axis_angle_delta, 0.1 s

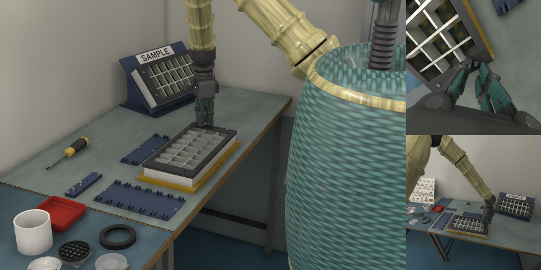R 501 -645 72, -4 -1 -100, 48 -88 -1, 19. Base. Camera 185 1009 790, 17 -89 -42, -98 -20 2

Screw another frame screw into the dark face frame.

position: 1.0 1.4 1.1; rotation: 0.01 0.00 1.00 4.8; gripper: 2.0
base: 0.0 0.0 0.0
